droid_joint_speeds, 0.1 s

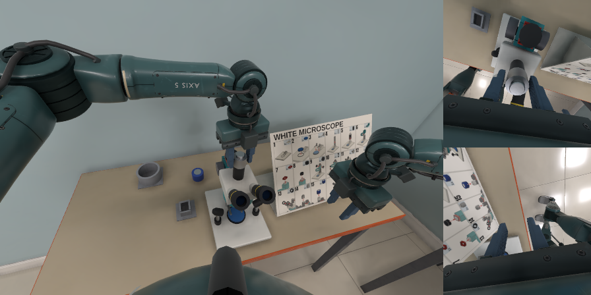R joints 97 70 -110 121 -95 76 -54, 371 -298 184, 0 1 -100, -96 -27 0, 37. L joints 102 7 -99 85 -78 83 98, 448 -38 276, 1 -1 -100, 37 -93 1, 42. Torso joints 459. Base. Camera 113 2 614, 75 2 -66, 2 -100 0

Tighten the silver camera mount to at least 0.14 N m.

[0.00, 0.00, 0.00, 0.00, 0.00, 0.00, 0.00, 0.67, 0.09, -0.02, -0.11, 0.01, 0.09, -0.08, 2.05, 0.61, 0.000, 0.000, 0.000, 0.00]
